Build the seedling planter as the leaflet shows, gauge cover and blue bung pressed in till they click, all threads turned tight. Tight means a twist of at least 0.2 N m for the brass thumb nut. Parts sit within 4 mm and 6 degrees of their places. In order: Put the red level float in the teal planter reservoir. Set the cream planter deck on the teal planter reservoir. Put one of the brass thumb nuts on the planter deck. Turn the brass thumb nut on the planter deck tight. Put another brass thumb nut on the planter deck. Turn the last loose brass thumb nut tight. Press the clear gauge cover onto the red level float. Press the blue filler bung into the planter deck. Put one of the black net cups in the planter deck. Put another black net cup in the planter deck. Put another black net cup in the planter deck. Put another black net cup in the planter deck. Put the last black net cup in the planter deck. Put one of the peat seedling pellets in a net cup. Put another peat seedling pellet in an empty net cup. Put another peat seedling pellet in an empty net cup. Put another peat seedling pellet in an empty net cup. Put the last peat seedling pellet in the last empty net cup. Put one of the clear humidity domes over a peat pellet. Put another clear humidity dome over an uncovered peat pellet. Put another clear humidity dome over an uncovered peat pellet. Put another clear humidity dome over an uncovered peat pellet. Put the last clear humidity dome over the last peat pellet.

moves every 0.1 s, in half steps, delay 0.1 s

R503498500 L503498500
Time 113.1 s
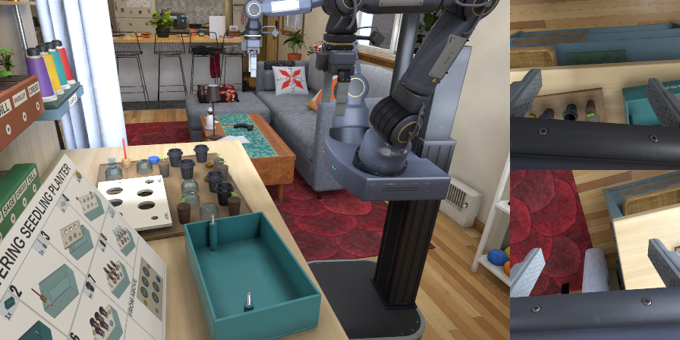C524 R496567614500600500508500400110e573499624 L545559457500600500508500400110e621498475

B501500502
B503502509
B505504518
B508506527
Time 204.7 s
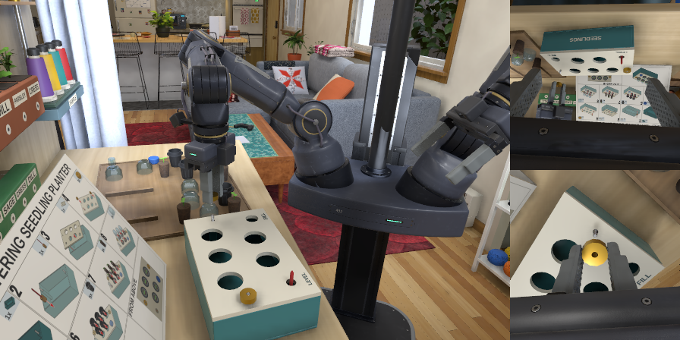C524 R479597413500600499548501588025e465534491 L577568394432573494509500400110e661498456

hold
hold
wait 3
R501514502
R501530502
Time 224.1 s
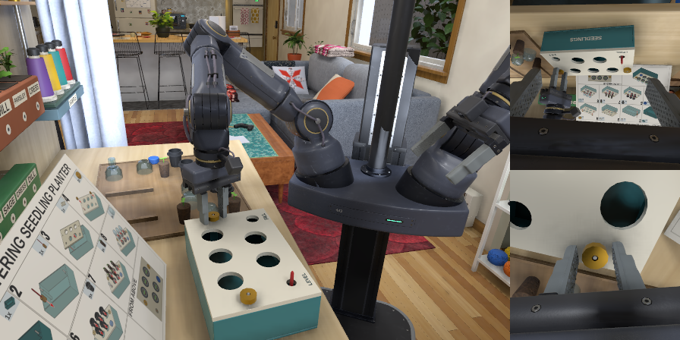C524 R479610413500600499423499436035e469527488 L577568394432573494509500400110e661497456

hold
R501498502498456501500
R501498502498414501500
R501500502500392500500
R501500502501390502500
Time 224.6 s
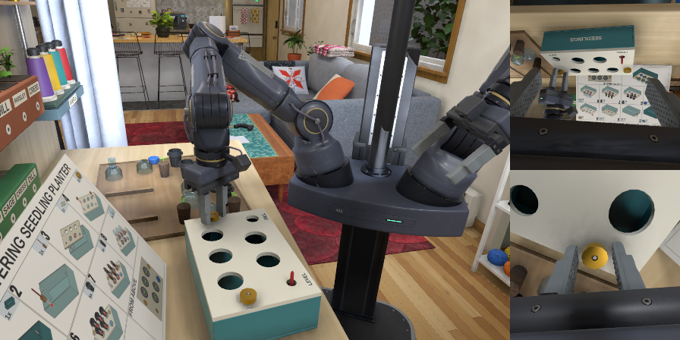C524 R479610413500600498452499412035e466531489 L577568394432573494509500400110e661497456

R501500502501390502500
R501498502501392502500
R501498502500390500500
R501498502498390501500
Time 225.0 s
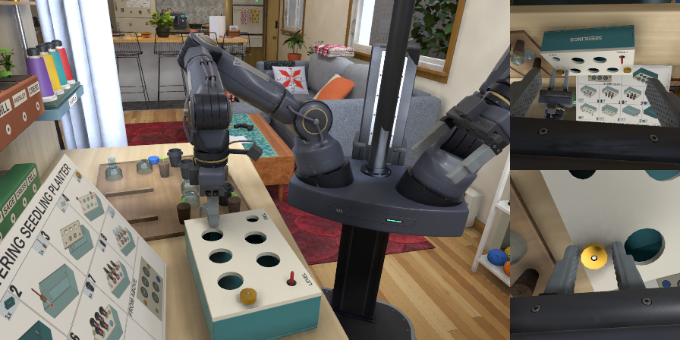C524 R479610413500600499528499404035e462537489 L577568394432573494509500400110e661497456

R501500502498388501500
R501500502501392502500
R501498502501390502500e485536497
R501498502501392502500
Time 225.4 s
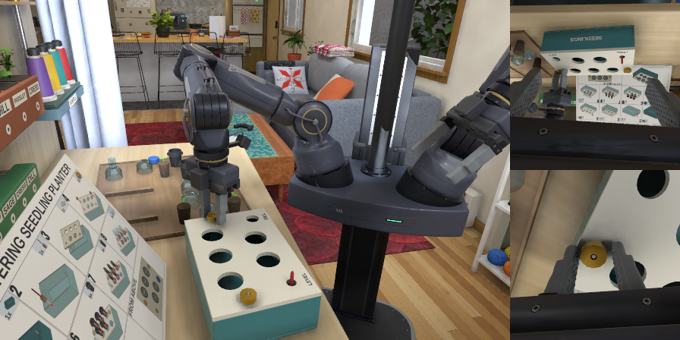C524 R479610413500600499583499444035e460542489 L577568394432573494509500400110e661497456

R501498502500392500500
R501498502500390500500
R501498502498390501500
R503500503500390503500e490530498
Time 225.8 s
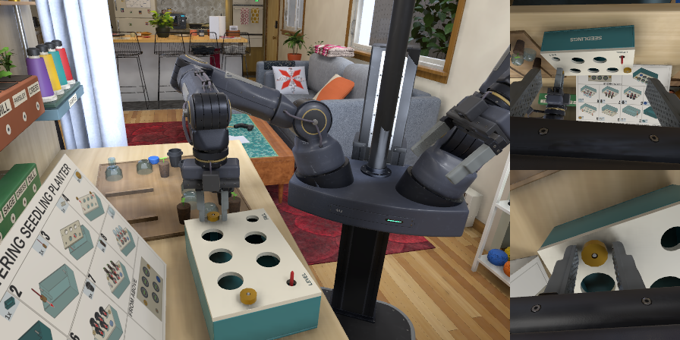C524 R479610413501600499598499518035e458549489 L577568394432573494509500400110e661497456

R501500502500390503500
R501500502501390502500
R501498502500388500500
R504498502500392500500e493528495
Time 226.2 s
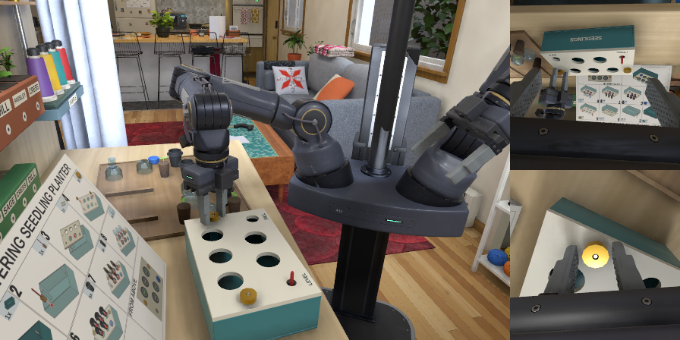C524 R479610413500600500557500582035e456554488 L577568394432573494509500400110e661498456

R501498502498392501500
R501498502500390503500
R501498502500392503500e495524497
R503498500500390500500
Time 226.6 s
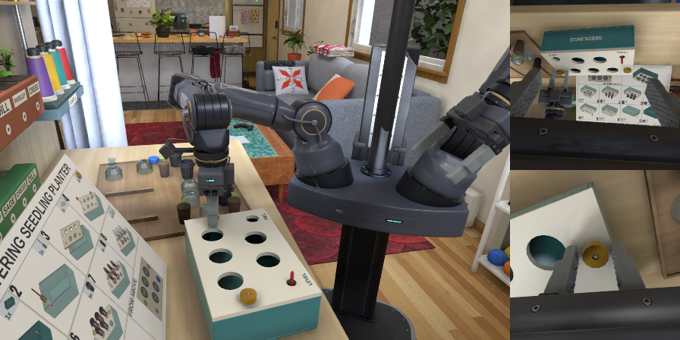C524 R479610413499600499474500596035e455560488 L577568394432573494509500400110e661498456

R501500502500390500500e500500500
R501500502500390503500
R501498502500390503500
R503498500500398500485
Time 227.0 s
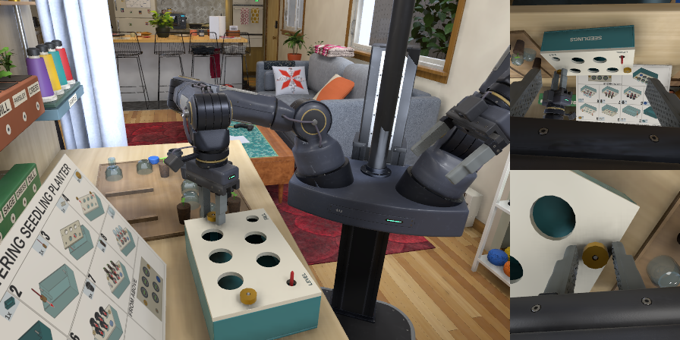C524 R479610413499600499413500549035e454561487 L577568394432573494509500400110e661497456

R501498502500430500500
R501498502500466500500
hold
hold
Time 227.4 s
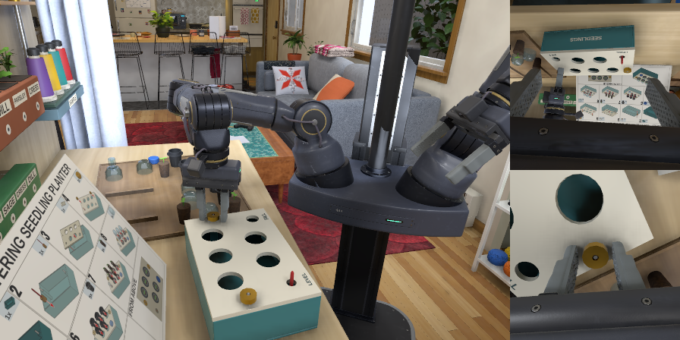C524 R479610413500600499400500509030e454562487 L577568394432573494509500400110e661497456

hold
hold
R503498500500500500492
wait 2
R503498500500544500500
R501498502500586500500
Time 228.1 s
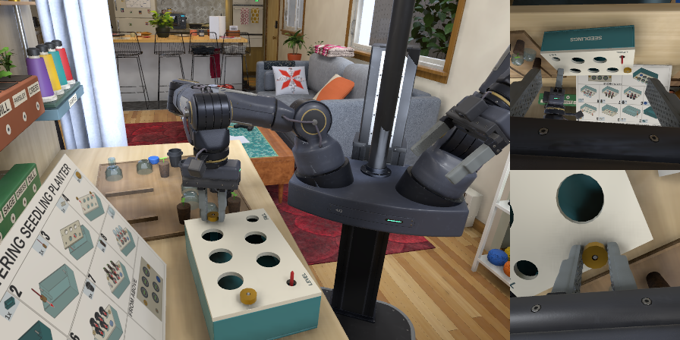C524 R479610413500600499402500520025e454561487 L577568394432573494509500400110e661497456

R503500500499606498500e504480505
R503500500499608498500
R503500500499612498500e504484502
R503500500499612498500
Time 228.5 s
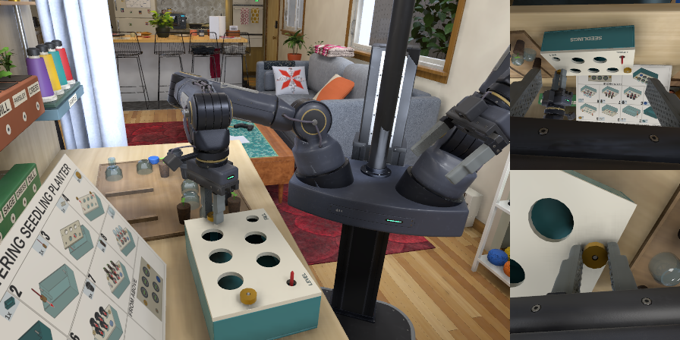C524 R479610413499600500435500576025e455558488 L577568394432573494509500400110e661498456

R503500500499610498500
R503500500499608498500
R503500500499608498500e505480503
R503500500499610498500
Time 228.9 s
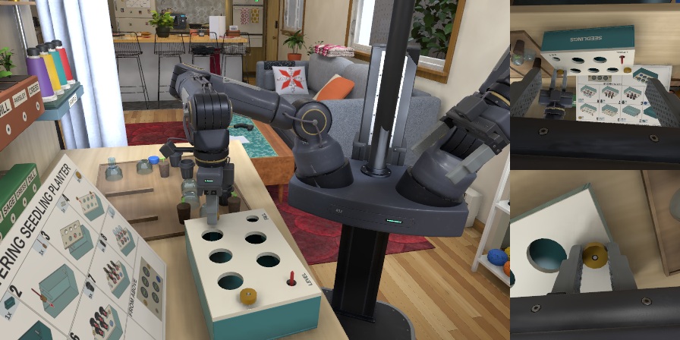C524 R478610414500600500517500599025e457552489 L577568394432573494509500400110e661498456

R504500499499612498500
R504500499499610498500
R504500499499608498500e508476501
R504500499499608498500
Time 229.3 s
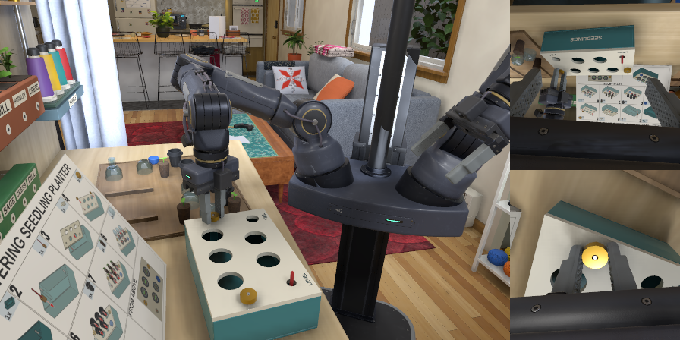C524 R479610414500600500576500565025e458547489 L577568394432573494509500400110e661498456

R504500499499608498500
R503500497499612498500
R503500497499610498500
R502500499499610498500
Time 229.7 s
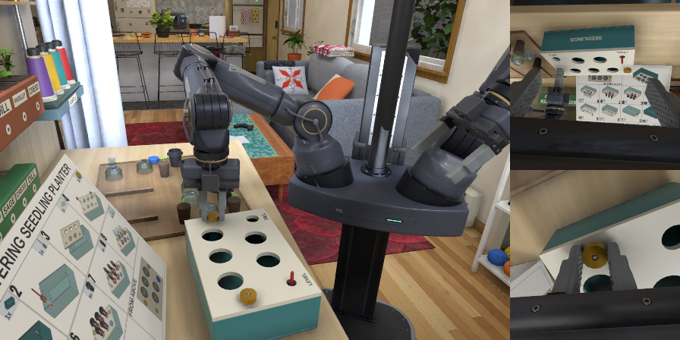C524 R479610414500600500599500484025e461540489 L577568394432573494509500400110e661497456

R502500499499610498500
R502500499499610498500
R502500499499610498500
R502500499499608498500
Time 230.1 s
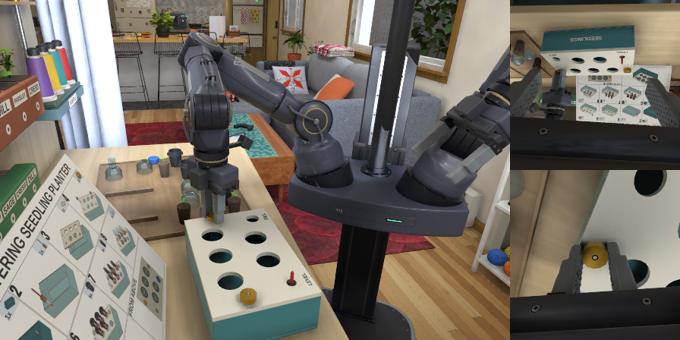C524 R479610414500600500559500419025e465533488 L577568394432573494509500400110e661497456

R502500499497612500500
R502500499497608500500e504496502
R502500499497608500500
R502500499499608498500e495506504
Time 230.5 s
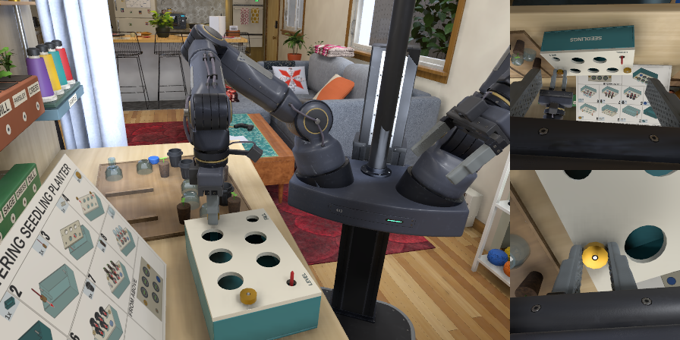C524 R479610413500600500485500401025e467530488 L577568394432573494509500400110e661498456

R502500499499610498500
R500500500497604500510e506490500
R500500500498570501500
R501500502500532500500
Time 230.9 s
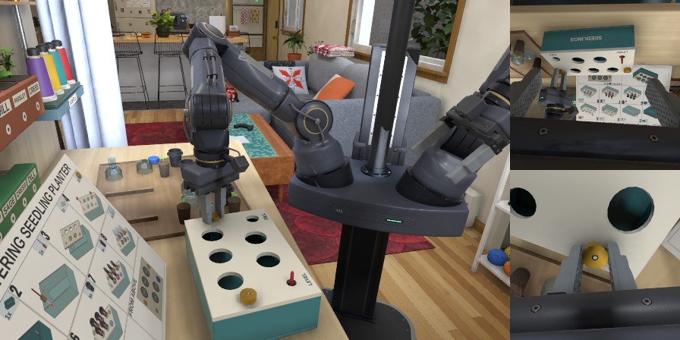C524 R479610413500600499428499430025e467529488 L577568394432573494509500400110e661497456

R501500502500510500500
hold
hold
R501498502
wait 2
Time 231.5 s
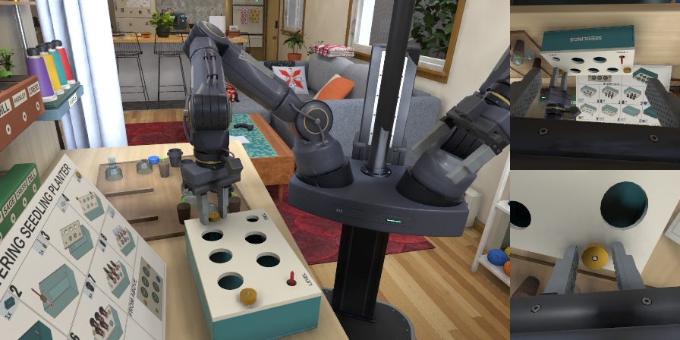C524 R479610413500600499423499436035e468529488 L577568394432573494509500400110e661497456

hold
R501498502500456500500
R501498502498412501500
R501500502498394501500
R501498502500392500500
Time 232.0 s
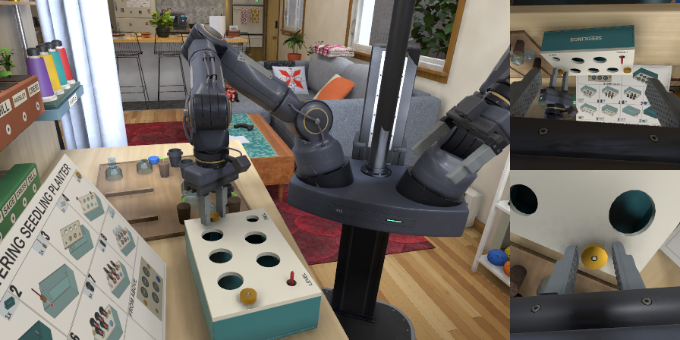C524 R479610413500600499453499411035e465532489 L577568394432573494509500400110e661497456

R501498502501390502500
R501498502500390503500
R503500503500392503500
R503500503500392500500
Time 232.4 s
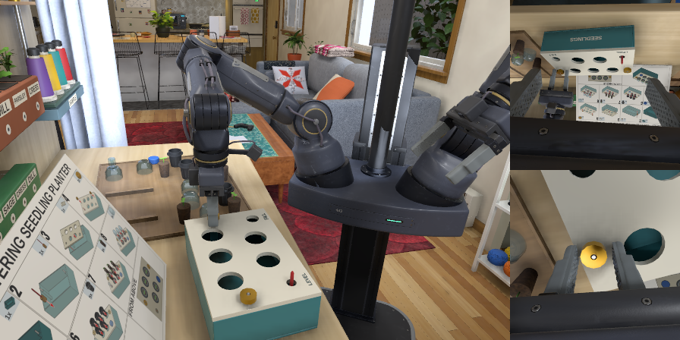C524 R479610413500600499529499404035e462538489 L577568394432573494509500400110e661497456

R501498502500390500500
R501498502501388502500
R501498502501390502500
R503498500500390500500e486536496
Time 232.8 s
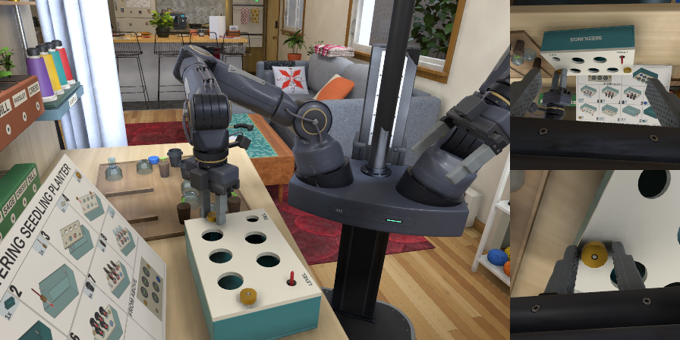C524 R479610413500600499588499453035e459544489 L577568394432573494509500400110e661497456

R501500502498392501500
R501500502500390503500
R501498502500390503500
R503498500501392502500e490530495
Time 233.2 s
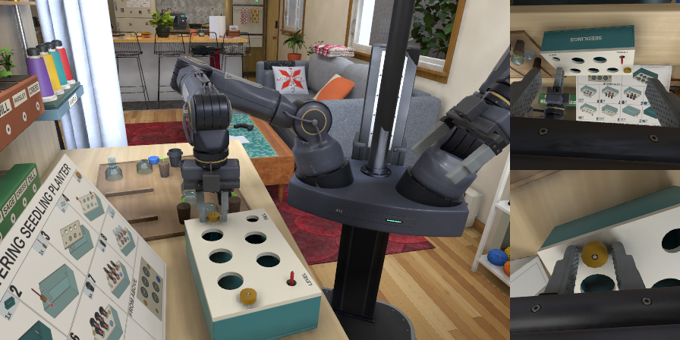C524 R479610413500600499596500529035e457550489 L577568394432573494509500400110e661497456

R501498502500392500500
R501500502500392500500
R501498502500390503500
R501498502500392503500e495522494
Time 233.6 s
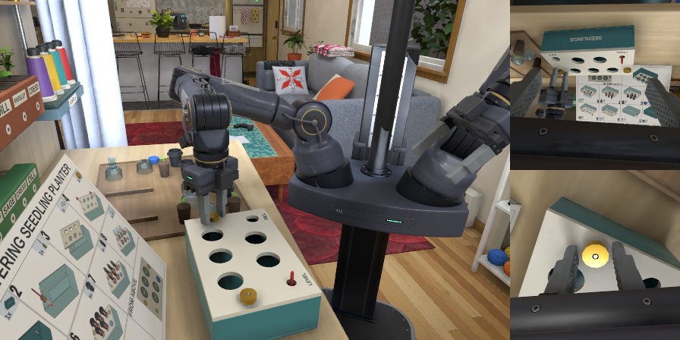C524 R479610413500600500549500587035e456556488 L577568394432573494509500400110e661498456

R501498502498390501500
R501500502500388500500
R501498502501390502500e495526494
R503498500500388503500
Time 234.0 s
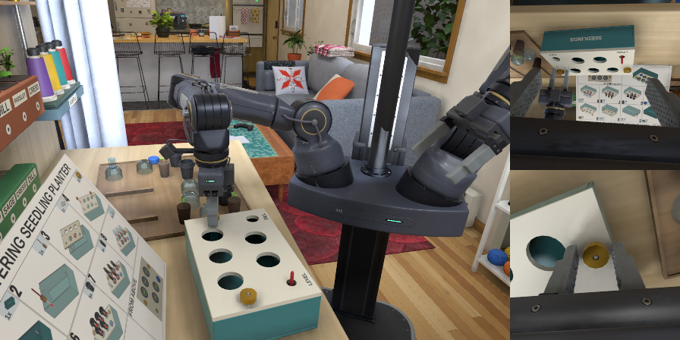C524 R479610413500600499473501596035e454561487 L577568394432573494509500400110e661497456

R503498500498390501500e501496502
R501500502500392500500
R500498503501392502500
R501498502500396500485
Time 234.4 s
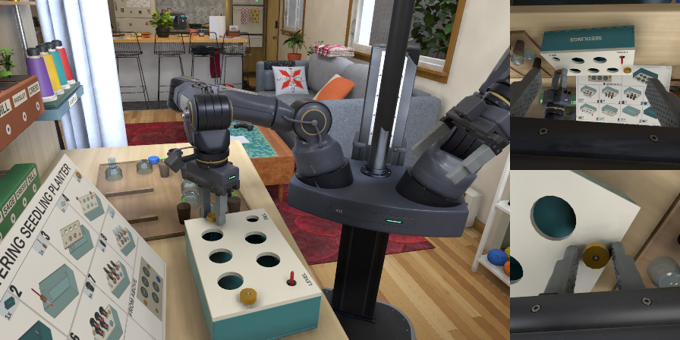C524 R479610413500600499413500550035e454561487 L577568394432573494509500400110e661498456

R501498502498428501500
R501500502498468501500
R503498500500490500500
hold
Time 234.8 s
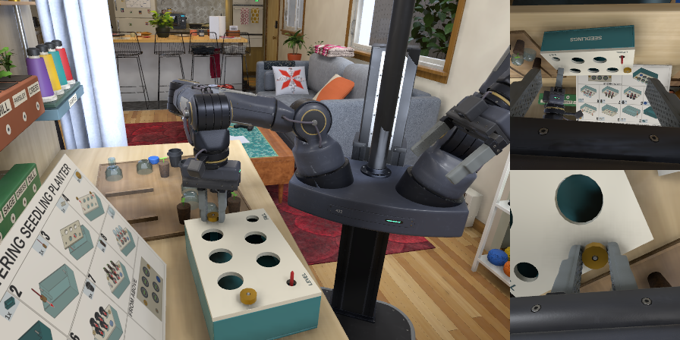C524 R479610413500600499400500510026e454562487 L577568394432573494509500400110e661498456

hold
R501498502500500500492
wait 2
R501498502500544500500
R503498500500588500500e501488502
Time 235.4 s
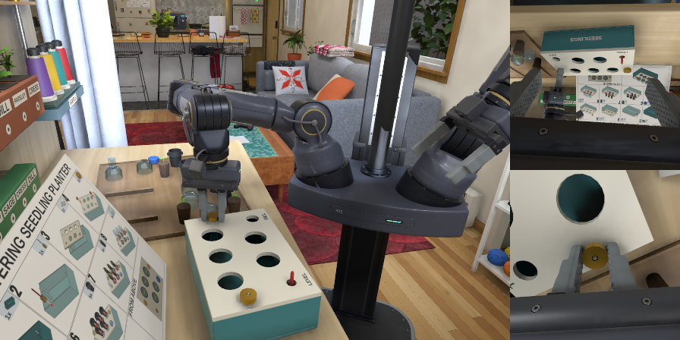C524 R479610413500600499401500511025e454562487 L577568394432573494509500400110e661498456

R503498500500610500500
R504498502499610498500
R504498502499612498500
R504498502499610498500e506480500
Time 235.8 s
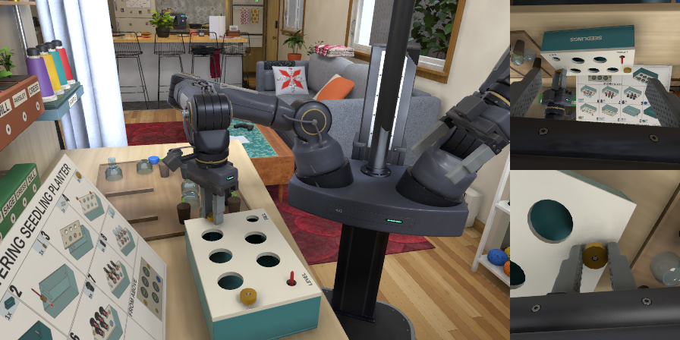C524 R478610413499600499436500577025e455558488 L577568394432573494509500400110e661497456

R504498502499610498500
R503498500499612498500
R503498500499612498500
R504498499499612498500e506480500
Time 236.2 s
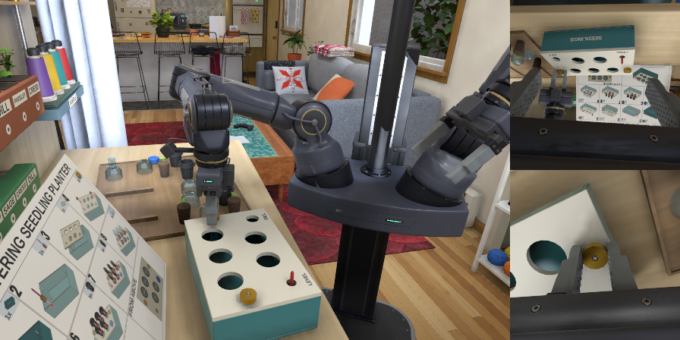C524 R478610414499600500510500600025e456553489 L577568394432573494509500400110e661498456

R504498499499612498500
R504500499499610498500
R504500499499612498500
R504500499499612498500
